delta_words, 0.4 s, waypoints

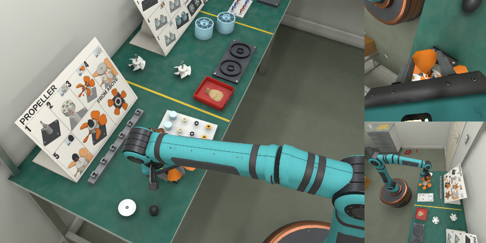R -8 1025 526, 40 91 8, -90 41 -18, 51. Camera 1920, 2 81 58, 100 -2 0

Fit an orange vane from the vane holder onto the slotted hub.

R left 1 down 2 away 1 close 10
